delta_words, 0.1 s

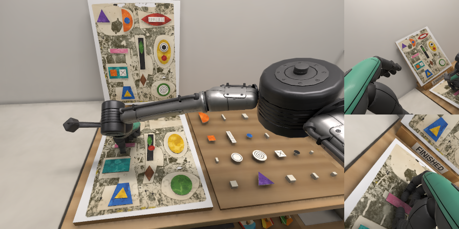R -147 408 377, 0 100 -1, -11 1 99, 4, tips 17 32 106, 18 59 108, 7 43 69, -10 41 61, -22 40 55. L -401 118 129, 37 75 56, -15 64 -76, 96, tips 15 12 123, 21 -106 124, 4 -106 125, -13 -107 122, -28 -104 102. Base. Head -9 26. Camera 422, 2 58 81, 100 -3 0

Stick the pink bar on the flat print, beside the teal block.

R down 1 tipaway 0 close 3t500501499i500498499m500500500r500500500l500500500 L right 0 B500500500
